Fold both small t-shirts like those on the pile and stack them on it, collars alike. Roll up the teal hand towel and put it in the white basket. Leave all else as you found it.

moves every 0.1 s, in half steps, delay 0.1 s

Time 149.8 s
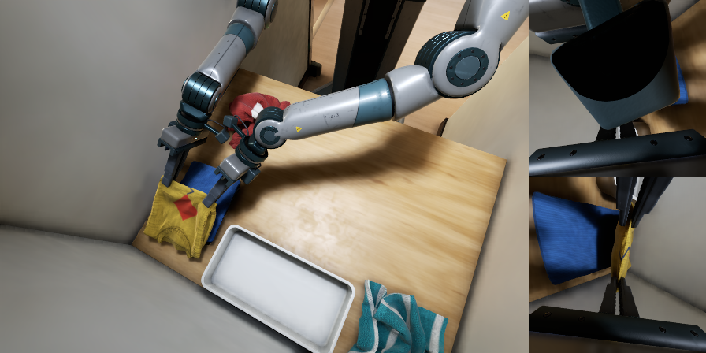C569 R412668308447565445470425441007e477638424 L441668294433561458530575559008e568605337

L505500504
hold
hold
hold
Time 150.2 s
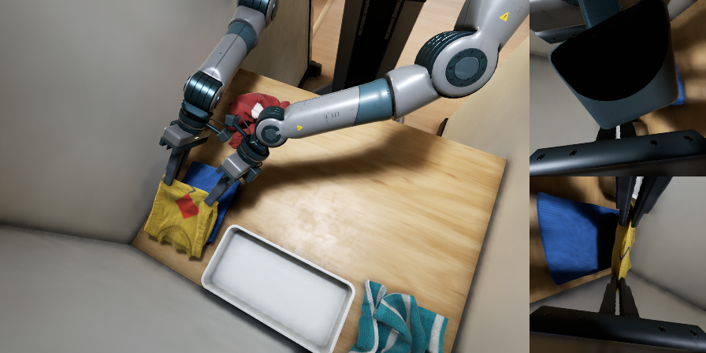C569 R413669310447564445470425441007e478638426 L442669295433560457530575559008e569607338

hold
hold
L500498500
hold
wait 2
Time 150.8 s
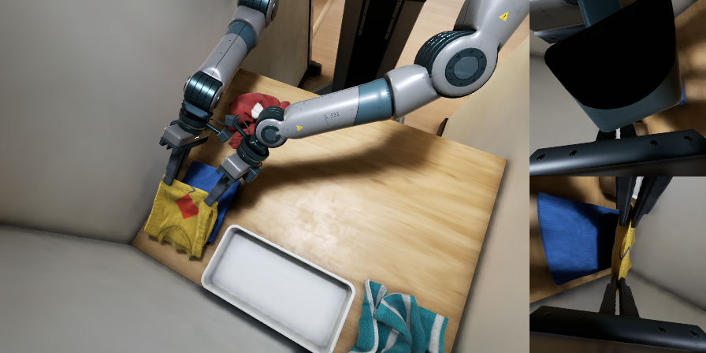C569 R413669310447564445470425441007e478638426 L441669295433560457530575559008e568607338

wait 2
R509508512 L509508512
R514520521 L516518522498500499500
R518530532497502500500 L520528533
R520532536e528508532 L522532537497500500500
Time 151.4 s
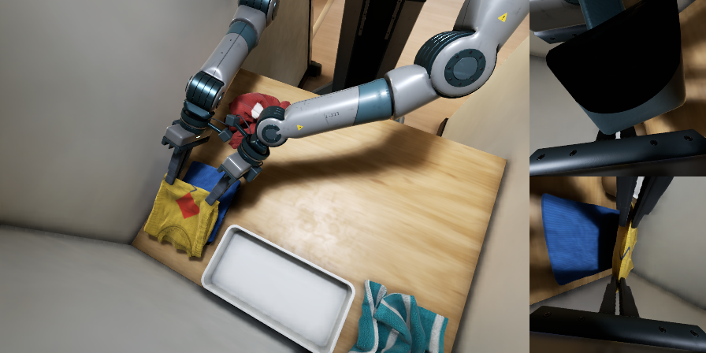C569 R414671311447564445470425441007e479639427 L442671297433561457530575559008e569607338

R522534537e528508532 L520532536
R520532536e527508531 L521534534
R518534535e522506530 L520532533
R517532534499500502500e519506530 L520532533
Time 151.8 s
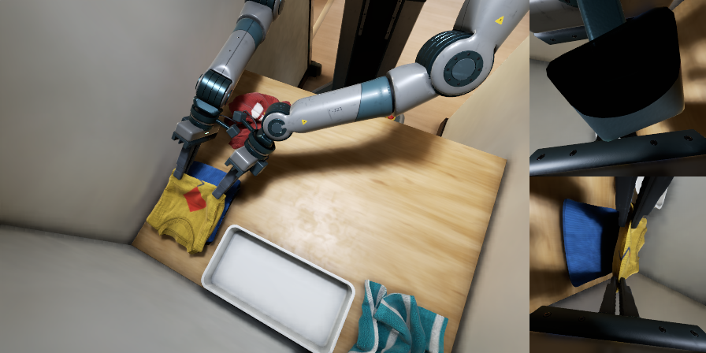C569 R417676316446564445470424442007e483640432 L445676302433560457530576558008e571612342

R518530532e519504530 L518530532
R518528532e519504528 L518528532497498500500
R518528529e519504525 L518526532
R518526529e519502525 L517526531
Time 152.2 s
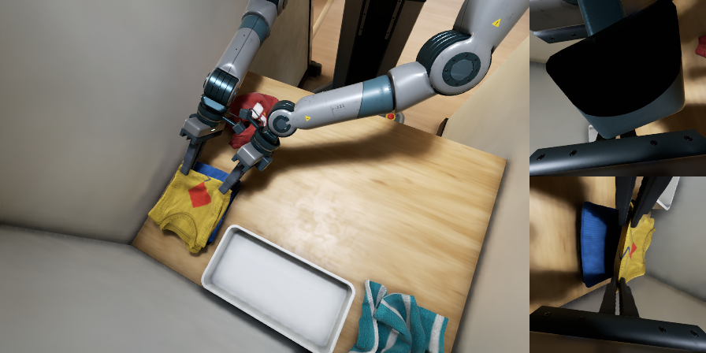C569 R419681321446563445470424442007e486641438 L447681306433560456530576558008e574616346

R516526528e517502524 L516524528
R515524527499500502500e516502522 L516524525
R514522524e515502520 L516522525
R513520523e514502518 L513520523
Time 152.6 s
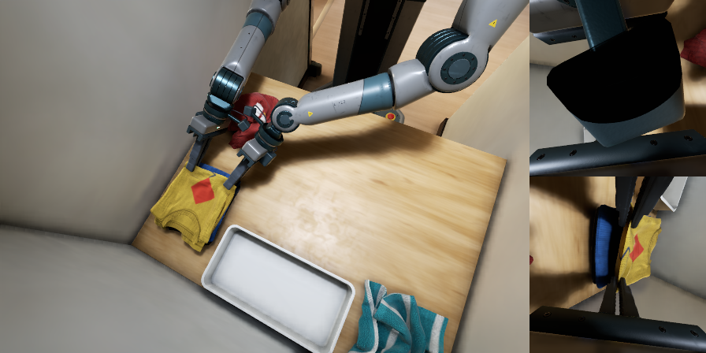C569 R421685325446563444470424442007e489641442 L449685310433560455529576558008e575619349

Re509500512 L510512516
hold
hold
hold
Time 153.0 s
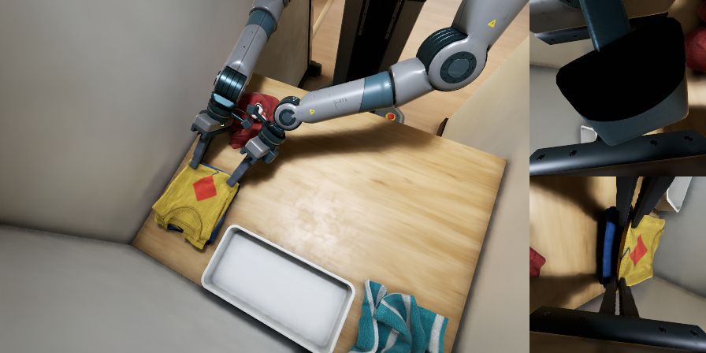C569 R422688327446563444470423443007e490641444 L451687313433559455529576557008e576621351

hold
R505498504 L505498504
R508496503 L508498503
R509494505 L511496506
R511494506 L512494507
R511494506 L513494505
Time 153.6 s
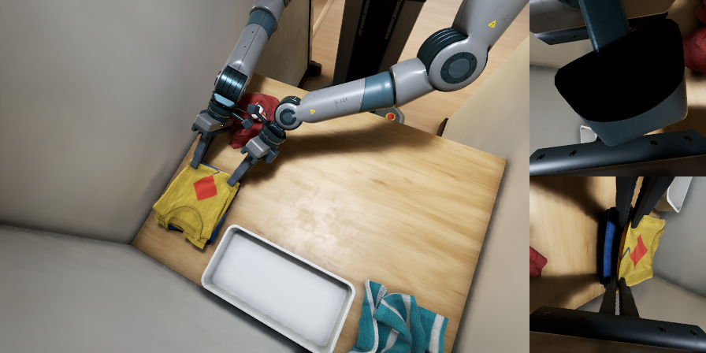C569 R423688328446563444470423443007e491641445 L451688313433559455529576557008e577621352

R511494506
R508494503 L507494501
R504494501500500500510 L503492500499500502510
R501492496 L501490498
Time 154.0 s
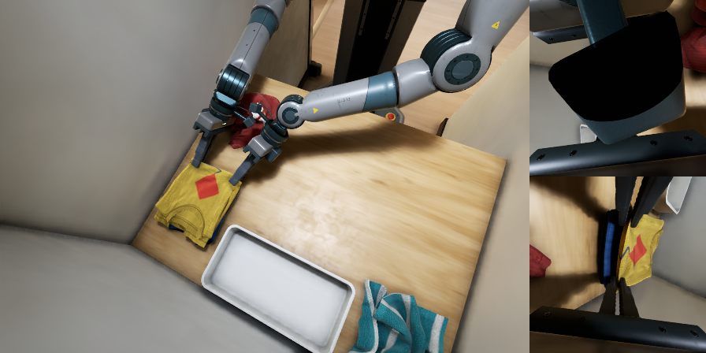C569 R424687328446563444470423443007e492641445 L452687314433560455530576558008e579622351

R499490494500500500507 L500488497500500500511
R499490494 L500490497500500500500
R500490497 L500492497
R503492502 L502492501
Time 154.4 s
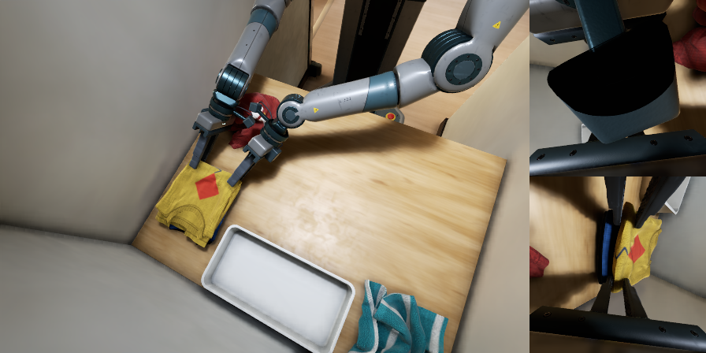C569 R424686328446563444470424443024e491641445 L452686313433559455529576557024e579622351

R507492508 L505494509
R514494518 L512494520
R517496526 L519496528
R521496534 L523496533
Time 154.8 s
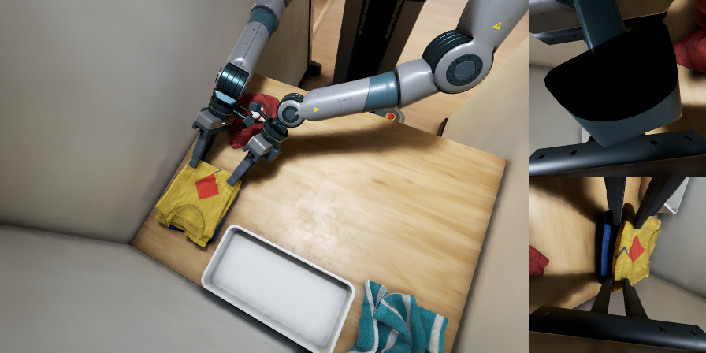C569 R424685328446563444470424443024e492641446 L453685314433559455529576557024e579622351

R524496537 L526496535
R524496537 L526496535
R525494533 L525494533
R527488524 L526488525
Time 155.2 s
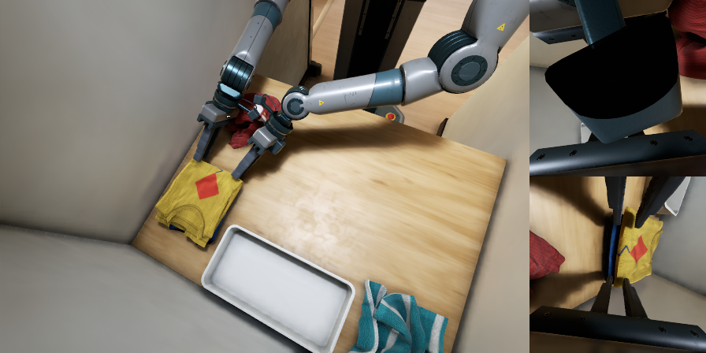C569 R427685334446563444470424443024e494641451 L456685319433559455529576557024e584624352

R530480516e526500515 L529480518
R537466508e529502508 L537468511
R543456506e533502503 L543454503e546498470
R547446501e531502499 L548448500
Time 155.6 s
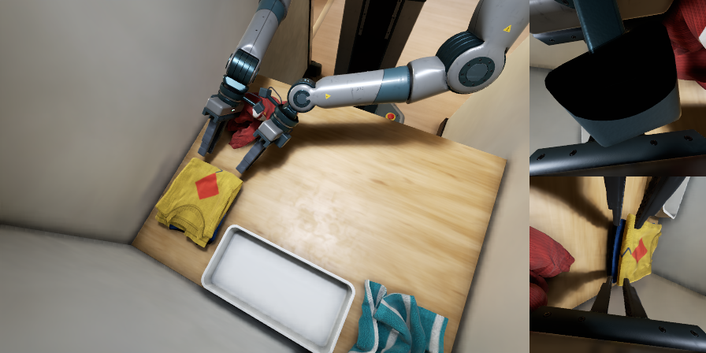C569 R431683337446563444470423443024e498641454 L460683322433559455529577557024e588626352

R547444499e531502496 L546444496
R539450495 L541452496
R531462496 L531462496
R520476498 L518474499
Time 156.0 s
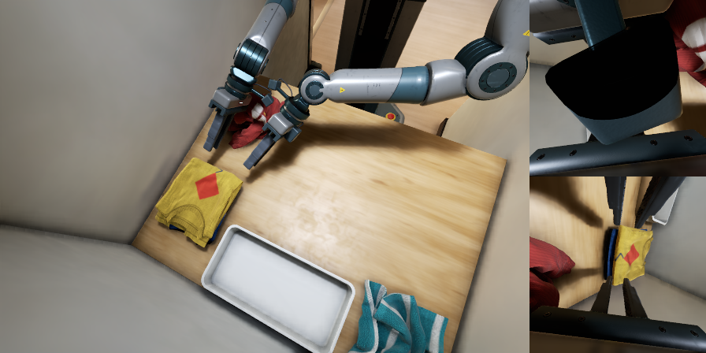C569 R437676337446563444470424443024e502641454 L466676322433559455529577557024e596626348

hold
L504492501
hold
hold
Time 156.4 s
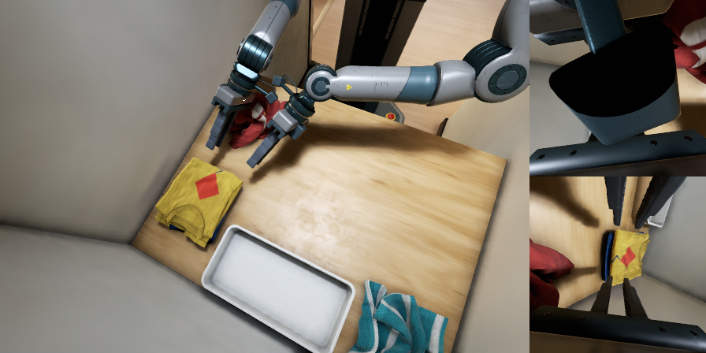C569 R440673336446563444470424443024e504641454 L469673322433559455529576557024e598625346

hold
hold
hold
L500500500
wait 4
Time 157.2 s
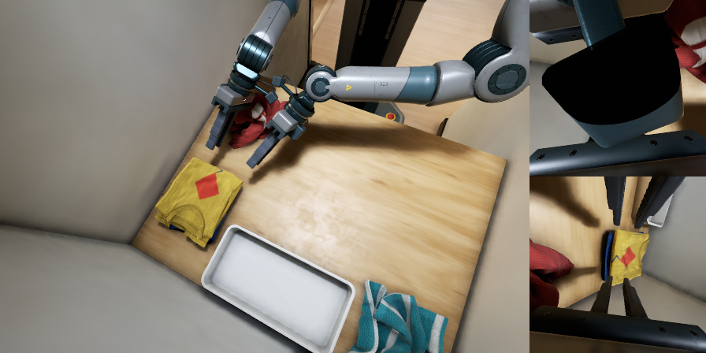C569 R440672336446563444470423443024e504641454 L469673321433559455529577557024e598625346

R503498502
R501500508504500498500
R497506520511502496500
R493512535518504494500
R491518551527506491500
R492520565535506487500e481502485
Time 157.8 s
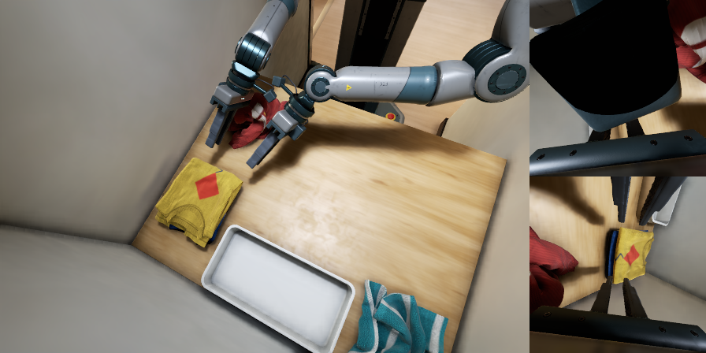C569 R439674339446567448468427439024e503641454 L469673321433559455529577557024e598625346

R495520578542506482500e479502481
R502518588546504480500e476502479
R508514593548502477500e473500479
R517510592547500476500e472500481
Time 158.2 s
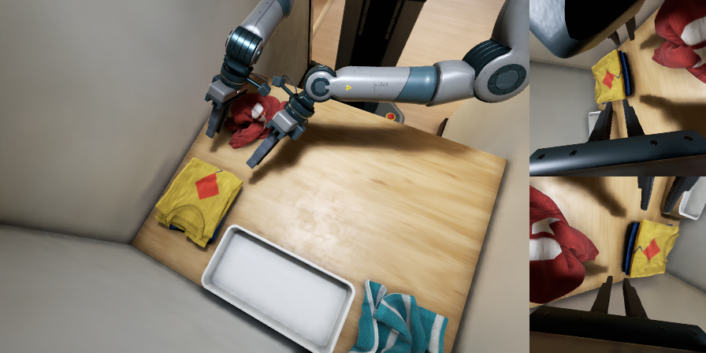C569 R438677350452580465461445426024e500642452 L469673321433559455529577557024e598625346

R521502587543498478500e472500481
R522498576537498478500e476500482
R522494563532498482500
R518494545523498487500
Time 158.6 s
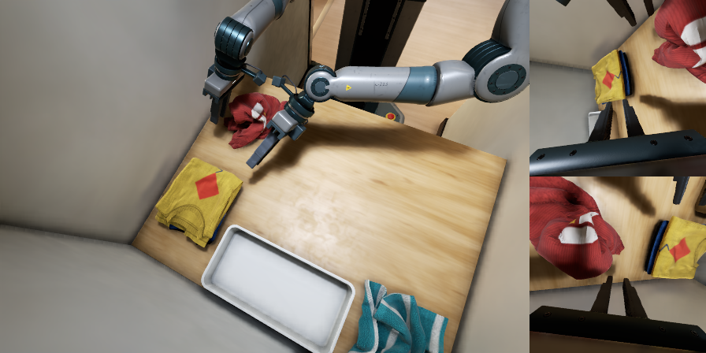C569 R441678363462591484456467416024e496642450 L469673321433559455529577557024e598625346

R512494527
hold
hold
hold
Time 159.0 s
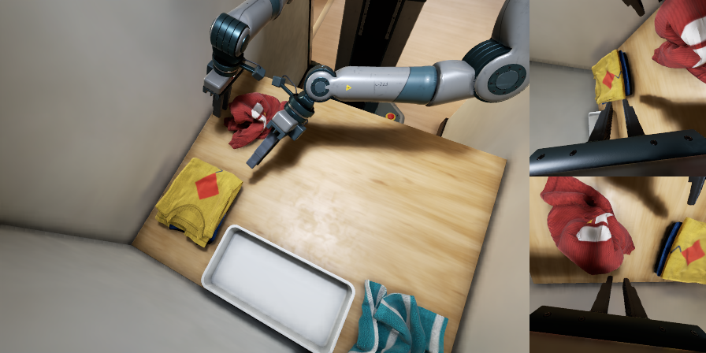C569 R443677368466594491456476414024e494641449 L469673321433559455529577557024e598625346

L505498504502500501500
L505498507504498501500
L507500511512496501500
L509502515516492502503
L512504520523490503500
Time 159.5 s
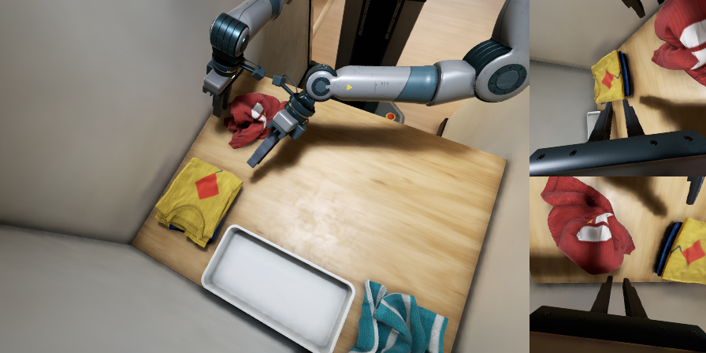C569 R443677368466594491456476414024e494641449 L469673322433560456528575560025e599626346

L516506525528488504500
L519508530533484503500
L521508534538482504503
L524510537542478502500
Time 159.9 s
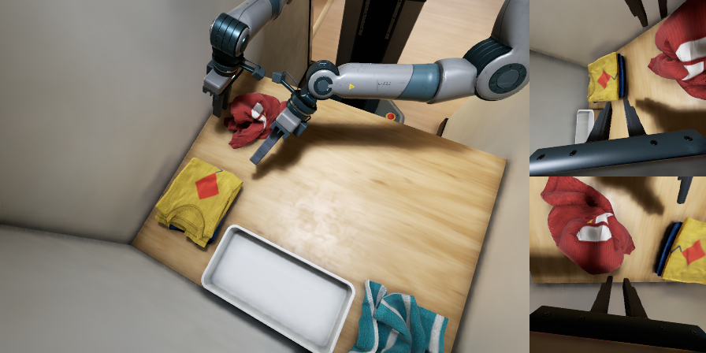C569 R443677368466594491456476414024e494641449 L471674326435565461523566572030e600627348

L525510540543476503500
L525512540544474502500
L524512541546472500504
L524510541544472499500
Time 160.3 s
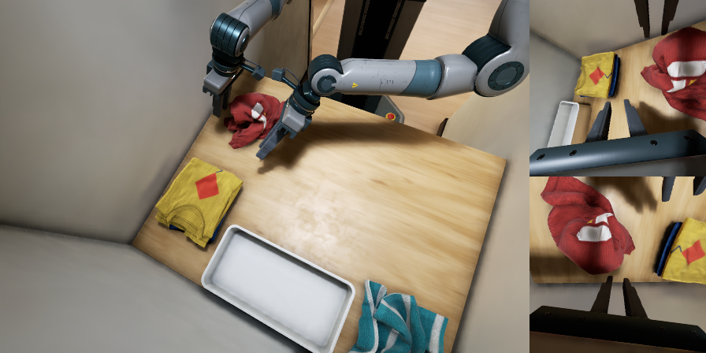C569 R443677368466594491456476414024e494641449 L475676331438572469512548587034e601629352

L524510541544470499500
L525510540542470498500
L524512541542468495503
L525510540541468494500
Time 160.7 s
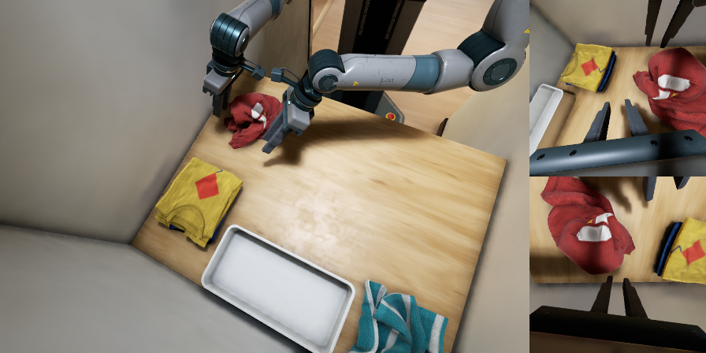C569 R443677368466594491456476414024e494641449 L477678337443578476499529596034e601632357

L524512541541468494500
L525510540539466492500
L525512540539466490504e484510533
L525510540539464490500e481508534
